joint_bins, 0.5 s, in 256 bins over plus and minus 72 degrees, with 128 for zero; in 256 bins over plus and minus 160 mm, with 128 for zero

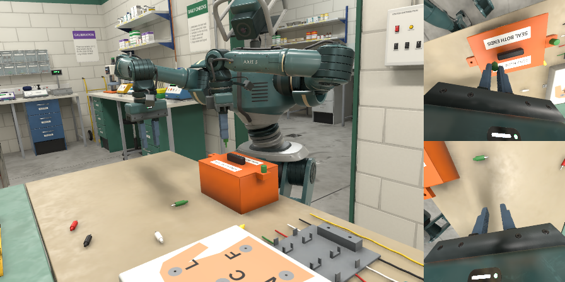R joints 108 31 -102 94 -75 87 -9, 475 -121 170, -1 -1 -100, 94 -35 -1, 26. L joints 100 28 -85 116 101 -96 40, 354 61 182, 1 1 -100, 76 65 1, 14. Torso joints 386. Base. Camera 1104 567 383, -78 -58 -24, -58 81 -7

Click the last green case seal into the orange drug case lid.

128 128 128 128 128 128 128 61 125 108 124 123 122 133 140 0 128 128 128 128
